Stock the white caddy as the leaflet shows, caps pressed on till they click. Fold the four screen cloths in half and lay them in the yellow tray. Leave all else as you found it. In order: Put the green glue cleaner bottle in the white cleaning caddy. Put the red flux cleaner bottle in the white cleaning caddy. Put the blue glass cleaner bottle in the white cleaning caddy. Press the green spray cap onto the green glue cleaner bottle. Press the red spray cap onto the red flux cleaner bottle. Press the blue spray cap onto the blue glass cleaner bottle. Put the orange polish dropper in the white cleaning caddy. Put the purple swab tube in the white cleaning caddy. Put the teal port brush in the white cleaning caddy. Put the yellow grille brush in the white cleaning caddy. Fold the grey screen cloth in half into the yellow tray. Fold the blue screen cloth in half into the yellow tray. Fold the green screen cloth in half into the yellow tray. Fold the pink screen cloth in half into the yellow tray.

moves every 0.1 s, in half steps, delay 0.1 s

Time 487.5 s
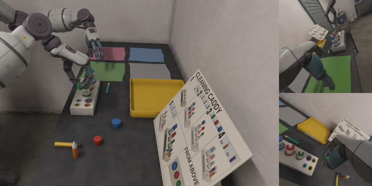C533 R444615440499600500600501503011t522543653i530574654m506575654e354604357 L440632544514596478450526582119t521514652i530370654m506370654e313602594

R498502585
R498508575e522508552
R497518560t501521493m501491496
R500518542
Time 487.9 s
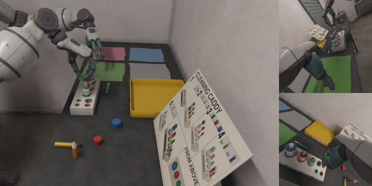C533 R444616457499600499600501503011t522543653i530574654m506575654e359606369 L440632544514596478450526582119t521514652i530370654m506370654e313602594

R500514530
R499508515
R498504505502500499500
hold
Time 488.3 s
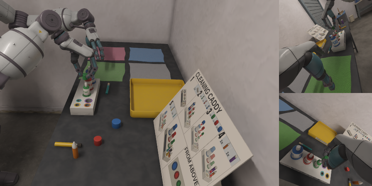C533 R444619462499600499600501503011t522543653i530574654m506575654e359607373 L440632544514596478450526582119t521514652i530370654m506370654e313602594

hold
R500500500
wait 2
R501504502501500496500
R499508503500500494500
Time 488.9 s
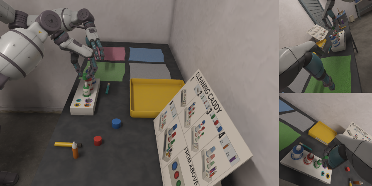C533 R444619462500600500600500503011t522543653i530574654m506575654e358608372 L440632544514596478450526582119t521514652i530370654m506370654e313602594

R497512503500500494500
R499512503500500494500
R499512503
R500510500
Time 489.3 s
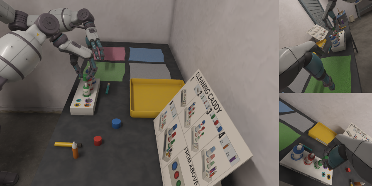C533 R444621463504600500600496503011t522543653i530574654m506575654e357609372 L440632544514596478450526582119t521514652i530370654m506370654e313602594

R500508500
R500510500
R500510500
R500510500
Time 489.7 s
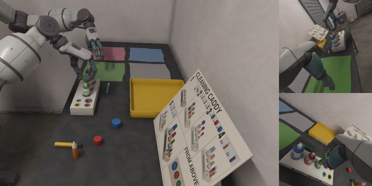C533 R444623463505600500600495503011t522543653i530574654m506575654e356610371 L440632544514596478450526582119t521514652i530370654m506370654e313602594

R500510500
R500510500
R500510500
R500508500
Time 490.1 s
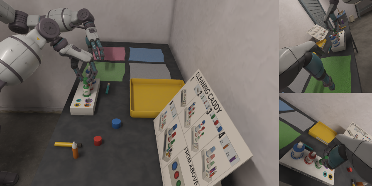C533 R444625463504600500600496503011t522543653i530574654m506575654e355610371 L440632544514596478450526582119t521514652i530370654m506370654e313602594

R500508500
R500508500
R500510500
R500510500
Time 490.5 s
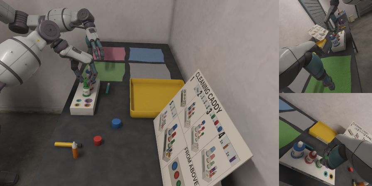C533 R444627463504600500600496503011t522543653i530574654m506575654e354611371 L440632544514596478450526582119t521514652i530370654m506370654e313602594

R500510500
R500510500
R500512500
R500500500
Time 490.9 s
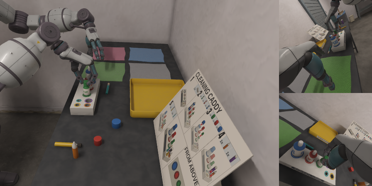C533 R444628463505600500600495503011t521543653i530574654m506575654e353611371 L440632544514596478450526582119t521514652i530370654m506370654e313602594

R500498500500500500500
hold
hold
hold
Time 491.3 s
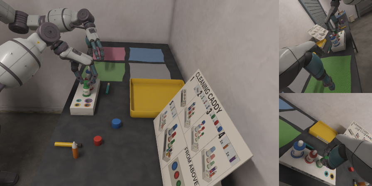C533 R444628463505600500600495503011t521542653i530573654m506575654e353611371 L440632544514596478450526582119t521514652i530370654m506370654e313602594

hold
R500500500
R501506502
R501512502
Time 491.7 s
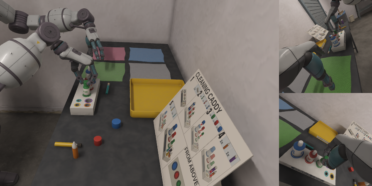C533 R444628463505600500600495503011t521542653i530573654m506575654e353611371 L440632544514596478450526582119t521514652i530370654m506370654e313602594

R500516500 L500500500
R500516500
hold
hold
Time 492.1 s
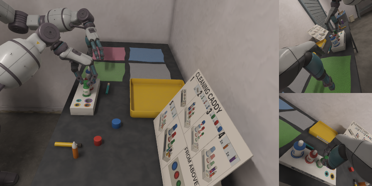C533 R444629463506600500600494503011t521542653i530573654m506574653e353612371 L440632544514596478450526582119t521514652i530370654m506370654e313602594

hold
hold
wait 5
R502504499
R502506499
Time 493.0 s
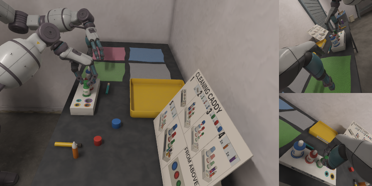C533 R444629463505600500600495503011t521542653i530573654m506574654e353612371 L440632544514596478450526582119t521514652i530370654m506370654e313602594

hold
R500504500
R498502501
R500500500
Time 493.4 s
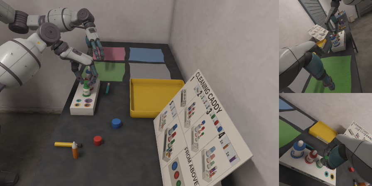C533 R444629463505600500600495503011t521542653i530573654m506575654e353612371 L440632544514596478450526582119t521514652i530370654m506370654e313602594

R500498500
hold
hold
hold
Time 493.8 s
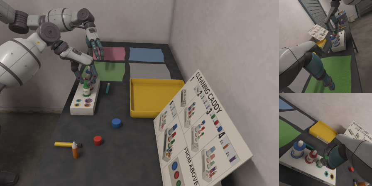C533 R444628463505600500600495503011t521542653i530573654m506575654e353612372 L440632544514596478450526582119t521514652i530370654m506370654e313602594

hold
hold
R500502500
R500504500
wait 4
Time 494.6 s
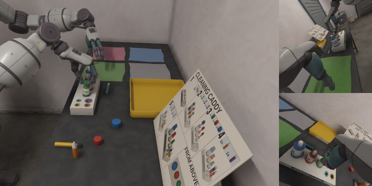C533 R444628463505600500600495503011t521542653i530573654m506575654e353612372 L440632544514596478450526582119t521514652i530370654m506370654e313602594

R500502500
R500504500
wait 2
Rt501511497i500493498m500495498
Rt500501500i500499500m500499500
Rt500499500i500501500m500501500
hold
Rt500500499i500501500m500501500
Ri500501500m500501500
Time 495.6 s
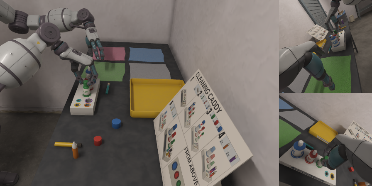C533 R444629463505600500600495503015t521540653i530575654m506576654e353612371 L440632544514596478450526582119t521514652i530370654m506370654e313602594

Rt500495500i500505500m500505500
Rt500490500i500510500m500510500
Rt500487500i500512500m500512500
Rt500489500i500512500m500511500
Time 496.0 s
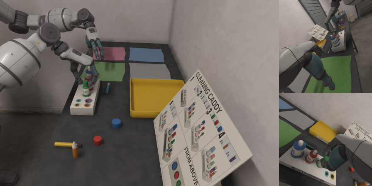C533 R444629463505600500600495503034t521531653i530584654m505586654e353612371 L440632544514596478450526582119t521514652i530370654m506370654e313602594

Rt500491500i500510500m500509500
hold
hold
hold
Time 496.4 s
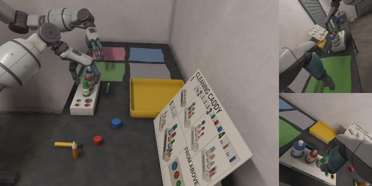C533 R444629463505600500600495503052t521522653i530594654m505595654e353612371 L440632544514596478450526582119t521514652i530370654m506370654e313602594

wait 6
R500482500501500502500
R500460500501500504500
R503442497499500504500
R505438490500500506500
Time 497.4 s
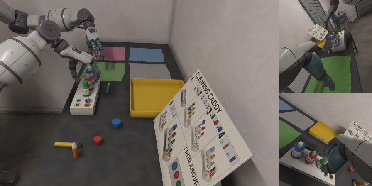C533 R444623463504600501600496503052t521522653i530594654m505595654e356610373 L440632544514596478450526582119t521514652i530370654m506370654e313602594

R510450473500500506500
R517470456e512478473
R521494440e498482456
R526506428
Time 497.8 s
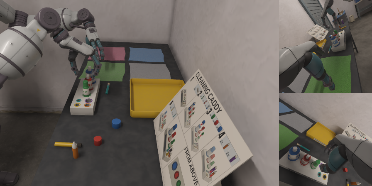C533 R446615456500600500600500503052t521522653i530594654m505595654e358605368 L440632544514596477450526582119t521514652i530370654m506370654e313602594

R528514423
R528514423
R529512424
R527514425
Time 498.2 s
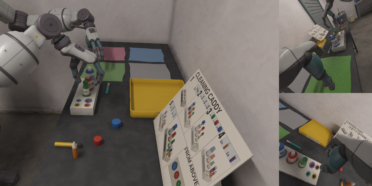C533 R452617440500600500600500503052t521522653i530594654m505595654e354604357 L440632544514596478450526582119t521514652i530370654m506370654e313602594

R528514423
R528514423e484482453
R528512423
R526514423
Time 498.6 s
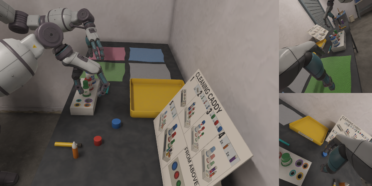C533 R458620426500600500600500503052t521522653i530594654m505595654e352601350 L440632544514596477450527582119t521514652i530370654m506370654e313602594

R526514423
R528514423
R528516427
R525524432
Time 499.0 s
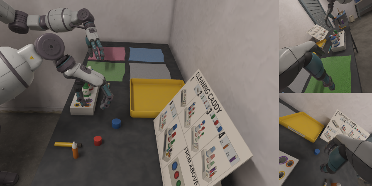C533 R464623407500600501600500503052t521522653i530594654m505595654e347598341 L440632544514596478450527582119t521514652i530370654m506370654e313602594

R516540442
R510556454
R504570469
R502574480
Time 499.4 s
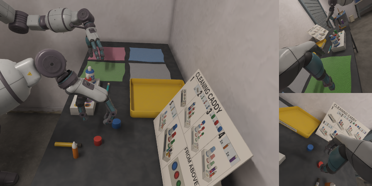C533 R467631397500600501600500503052t521522653i530594654m505595654e344598338 L440632544514596478450526582119t521514652i530370654m506370654e313602594

R501570489e484514501
R501560496
R502544499
R499534503
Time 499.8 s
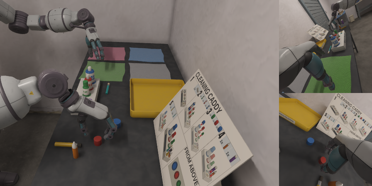C533 R467646394500600501600500503052t521522653i530594654m505595654e340602339 L440632544514596478450526582119t521514652i530370654m506370654e313602594

R498518501
hold
hold
hold
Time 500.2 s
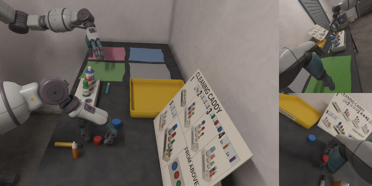C533 R467650394500600501600500503052t521522653i530594654m505595654e340602339 L440632544514596478450526582119t521514652i530370654m506370654e313602594

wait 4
R502498499
hold
hold
hold
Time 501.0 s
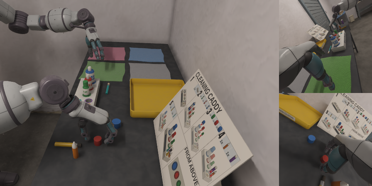C533 R467649394500600501600500503052t521522653i530594654m505595654e340602339 L440632544514596478450526582119t521514652i530370654m506370654e313602594

Rt500504500i500498500m500497500
Rt500505500i500496500m500496500
Rt500505500m500496500
Rt500504500i500496500m500496500
Rt500503500i500496500m500496500
